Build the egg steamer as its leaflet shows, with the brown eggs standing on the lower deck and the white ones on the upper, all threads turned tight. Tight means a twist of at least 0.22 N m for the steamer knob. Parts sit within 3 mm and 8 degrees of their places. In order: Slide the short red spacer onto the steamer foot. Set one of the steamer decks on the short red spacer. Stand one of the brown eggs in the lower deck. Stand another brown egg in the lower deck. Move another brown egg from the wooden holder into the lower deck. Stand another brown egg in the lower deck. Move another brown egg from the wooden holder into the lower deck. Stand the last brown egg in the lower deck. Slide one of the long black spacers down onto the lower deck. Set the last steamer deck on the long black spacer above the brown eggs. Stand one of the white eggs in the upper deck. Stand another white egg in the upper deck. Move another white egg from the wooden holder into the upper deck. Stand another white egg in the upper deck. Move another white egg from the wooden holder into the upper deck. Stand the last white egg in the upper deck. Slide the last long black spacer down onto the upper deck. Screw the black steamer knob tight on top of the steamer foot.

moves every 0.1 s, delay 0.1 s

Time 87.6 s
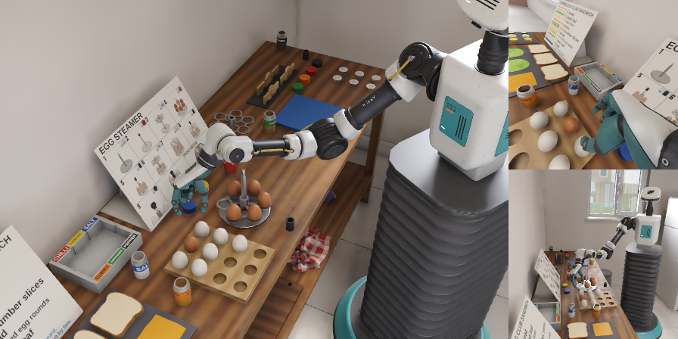C542 R451787527505592460401501488033t515513624i515580626m507543574r490540566l478539559e550757570

R501509481
R501516474
R500520473
R500523480499500501500
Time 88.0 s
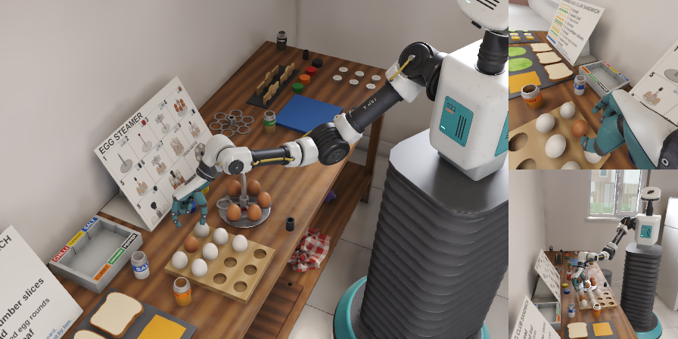C542 R451793519506591460401501488033t515513624i515580626m507543574r490540566l478539559e550757564

R501524491
R502522498
R502519499
R501512500
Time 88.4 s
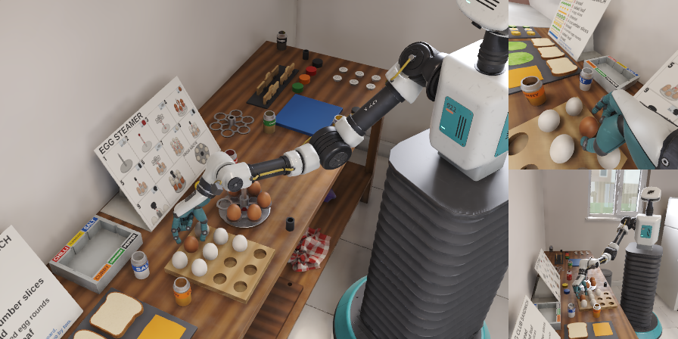C542 R451803515505591459401500488033t515513624i515580626m507543574r490540566l478539559e550757559

R501505500
hold
hold
Rt500505500i500495500
hold
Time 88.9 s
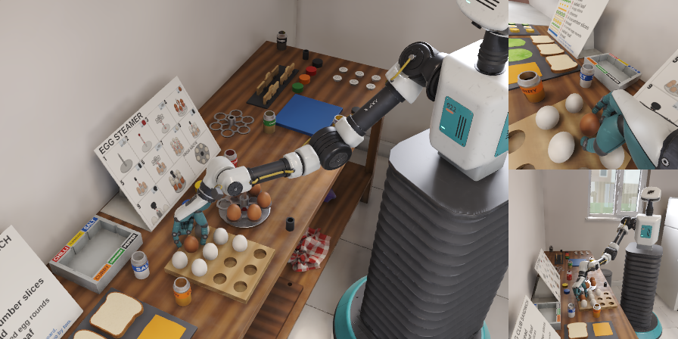C542 R450806515505591459401500488033t515513624i515580626m507543574r490540566l478539559e550756558

Rt500505500i500494500
Rt500504500i500494500
Rt500504500i500494500
Ri500499500
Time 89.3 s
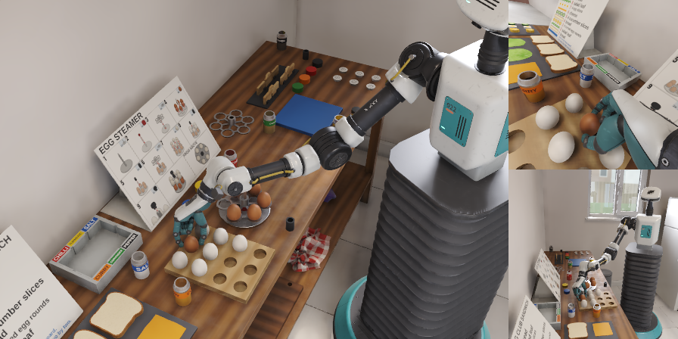C542 R450806515505591459401500488024t515519624i515573626m507543574r490540566l478539559e550756558

Rt500501500i501496499
Rt501507499i502490498m500500499r500500498l501500499
Rt501512498i502485497m500500497r500500497l501500497
Rt501514497i502485496
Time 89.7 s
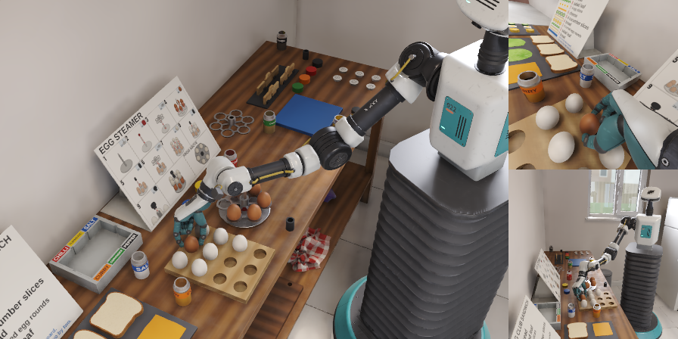C542 R450806515505591459401500488023t515520624i515572625m507543573r490540566l479539559e550756558

Rt501515497i501485496m500500497r500500497l501500497
Rm500500497r500500497
Rm500500497l501501498
Ri502485497m500500497r500500497l500500498
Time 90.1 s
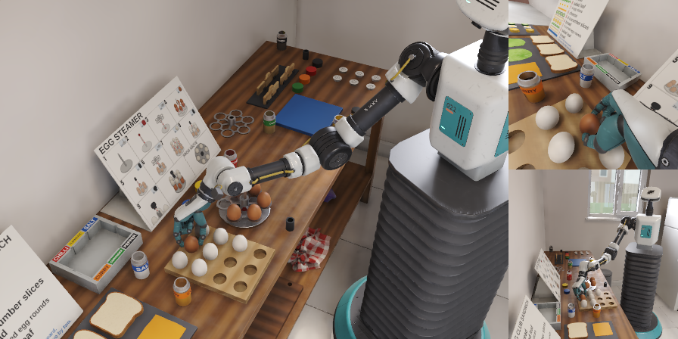C542 R450806515505591459401500488021t515521624i515571625m507543569r490540562l479539556e550756558

hold
R502496500m500500497r500501497l500500498
R502486500
R502474501
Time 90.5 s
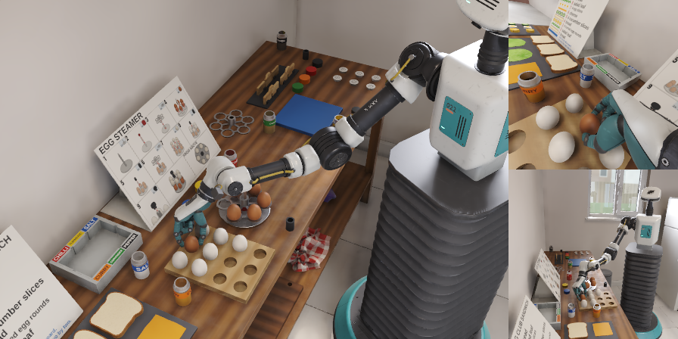C542 R451805515505591459401500488021t515521624i515571625m507543566r490541558l479539553e551756558

R504462505m500501498r499501498l500501499
R507455512
R514453525500498500500
R521456538500497499500m500501499r500501499l500501499
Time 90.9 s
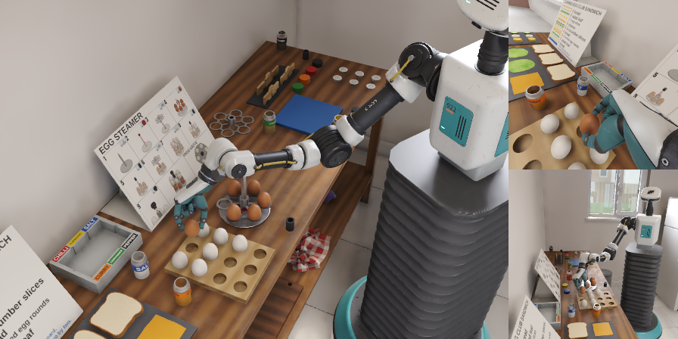C542 R453789519504591459401499488022t515521624i515571625m507544563r490542557l479540552e551758562

R526467547500496499500
R527481549500496500500
R528498549500496500500
R526511545500496499500
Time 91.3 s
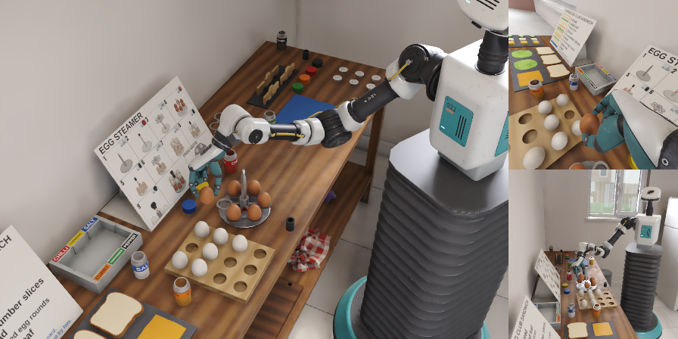C542 R463778539506591460401499483022t515521624i515571625m507545563r490542556l478541551e555761586

R522520537500496499500
R516524527
R511523518500498500500
R507519511
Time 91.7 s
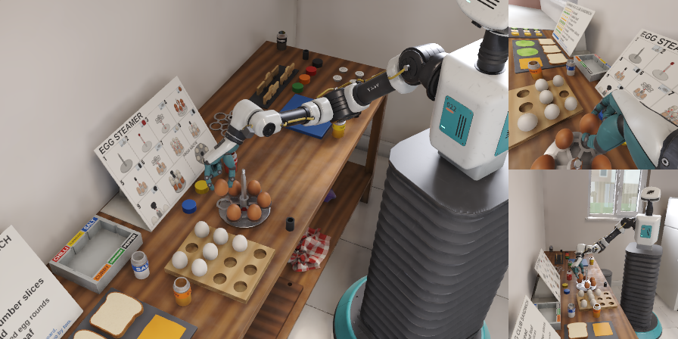C542 R471788554508592461402500479022t515521624i515571625m507545563r490542556l478541551e564757610

R504514505
R502510501
R501505500
R501502500
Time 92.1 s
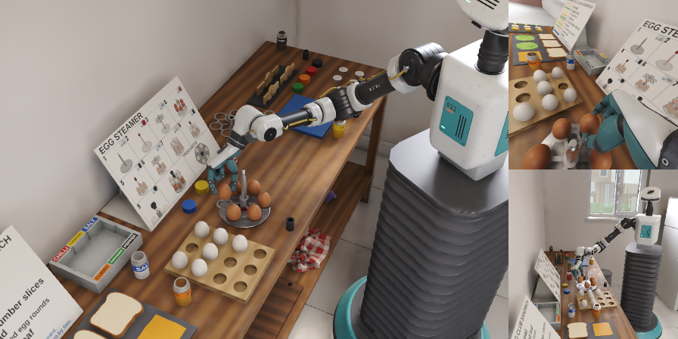C542 R472794556509591461402500478022t515521624i515571625m507545563r490542556l478541551e566757613

hold
hold
hold
R500506500499500499500
R500513500
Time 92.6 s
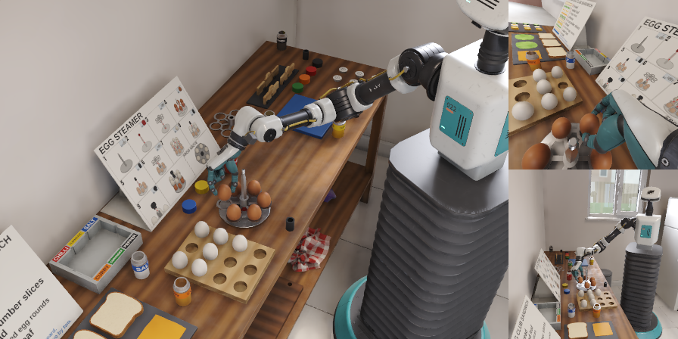C542 R472795556509592461402500478022t515521624i515571625m507545563r490542556l478541551e567758613

R500514500
R501512499500500500500
R502510499
R501506500t501511498i502489498r500501500
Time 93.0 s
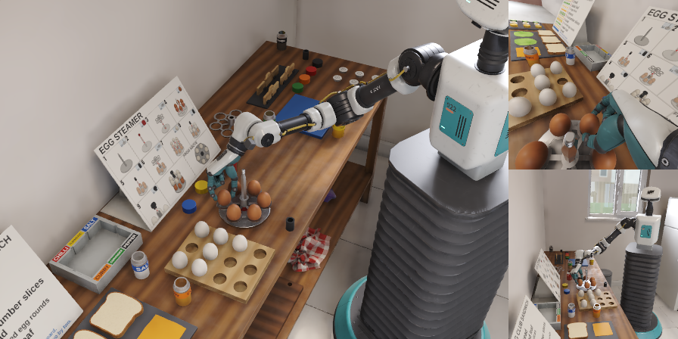C542 R472801556510591460402501478022t515521624i515571625m507545563r490542556l478541551e567760610

Rt500504499i500496499r500501500
Rt500499500i500501500r500499500
Rt500497500i500503500r500499500
Rt500495500i500505500
Rt500493500i500508500m500499505r500499504l500500503
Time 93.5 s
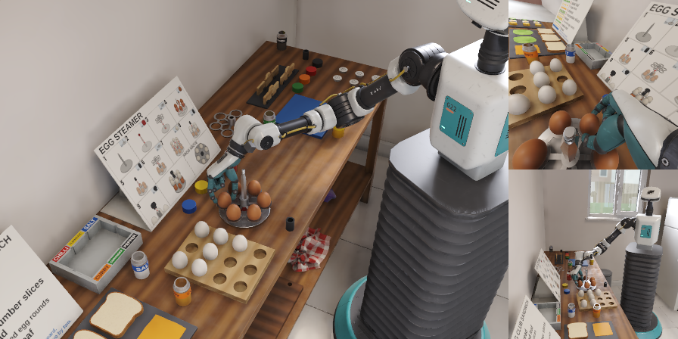C542 R472803556510591460402501478025t515519624i515573626m507545563r490542556l478541551e567761609

Rt500496500i500506500m500498507l500499503
Rt500499500i500503500m500499508r500499507l501498506
Rm499500506l500499503
Rm499500504r500500504l500500503
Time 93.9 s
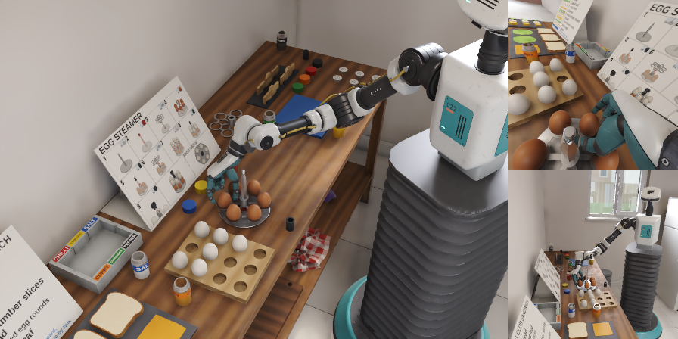C542 R472803556510591460402501478033t515513624i515580626m507543569r490541561l478540554e567761609

Rm500500503r500500502l500500502
Rr500500502
hold
R501497499l501500501
R501488499
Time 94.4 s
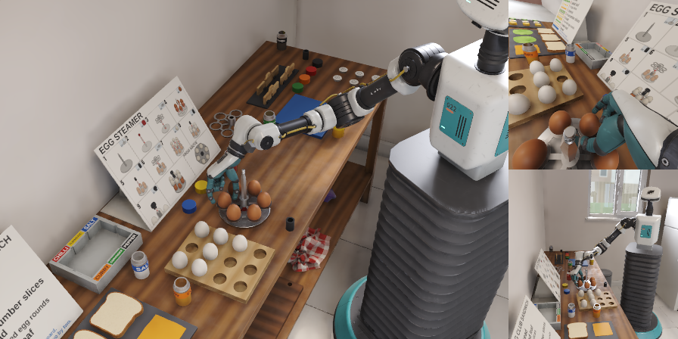C542 R472803556510591460402501478033t515514624i515580626m507543574r490541566l478539558e567761609

R501476500t500505500i501495500l500500501
R501464500
R501456500t500505500i500495500
R501458500i500496500
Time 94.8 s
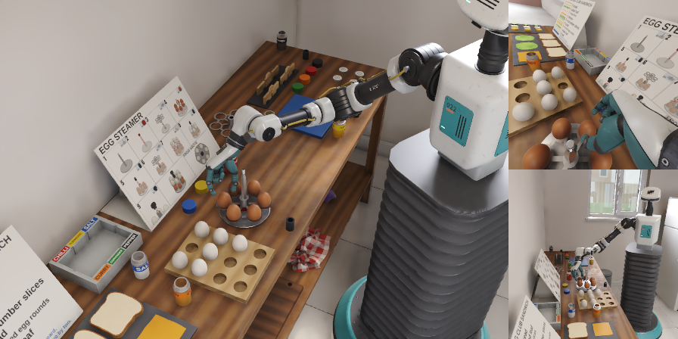C542 R472790556510591460402501478026t515518624i515575626m507543574r490541566l478539559e565755615

R502468499t500507499i500492499m500500498r500500498l501500499
R501482499t500501500i500497500m499500500r500499500l501500500
Ri500502500m500500501r500500501
hold
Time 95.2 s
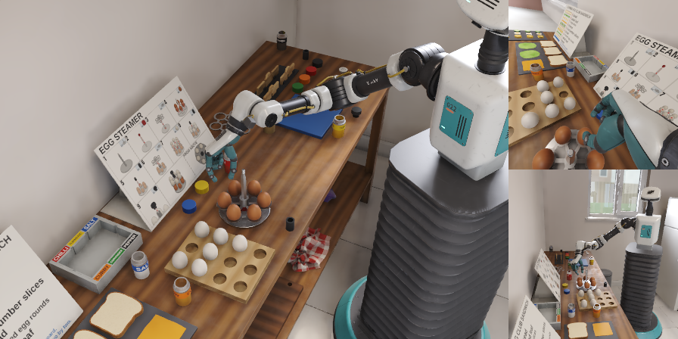C542 R472781556510591460402501478020t515522624i515570625m506543573r490540565l479539559e563751618

hold
hold
B496497495
B489492487
